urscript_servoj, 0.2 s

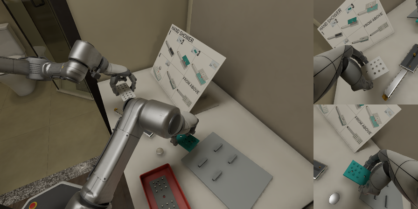R joints 36 22 -16 90 25 -80 13, 745 -238 77, 1 -1 -100, 97 24 1, 53, tips 13 16 134, 25 85 135, 7 85 135, -11 46 60. L joints 44 27 -47 106 20 -92 61, 669 81 106, -1 -1 -100, -100 0 1, 53, tips 13 -14 134, 27 -83 135, 8 -84 135, -11 -47 60. Torso joints 778. Base. Camera 521 -482 565, 34 62 -71, 85 -52 -5
servoj([0.6289, 0.3857, -0.2723, 1.5786, 0.4313, -1.3987, 0.2192]) # right
rq_move(125) # right
set_thumb([0.013, 0.016, 0.134]) # right
set_index([0.025, 0.085, 0.135]) # right
set_middle([0.007, 0.085, 0.135]) # right
set_ring([-0.011, 0.046, 0.060]) # right
servoj([0.7757, 0.4669, -0.8202, 1.8544, 0.3569, -1.6143, 1.0704]) # left
rq_move(125) # left
set_thumb([0.013, -0.014, 0.134]) # left
set_index([0.027, -0.083, 0.135]) # left
set_middle([0.008, -0.084, 0.135]) # left
set_ring([-0.011, -0.047, 0.060]) # left
set_torso([0.778])
set_base([0.000, 0.000, 0.0000])

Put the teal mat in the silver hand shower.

servoj([0.6340, 0.3265, -0.3260, 1.6181, 0.3918, -1.4324, 0.2548]) # right
rq_move(161) # right
set_thumb([0.013, 0.034, 0.131]) # right
set_index([0.025, 0.076, 0.134]) # right
set_middle([0.007, 0.076, 0.133]) # right
rq_move(162) # left
set_thumb([0.010, -0.033, 0.131]) # left
set_index([0.026, -0.074, 0.134]) # left
set_middle([0.007, -0.075, 0.133]) # left
set_base([0.000, 0.000, 0.0002])
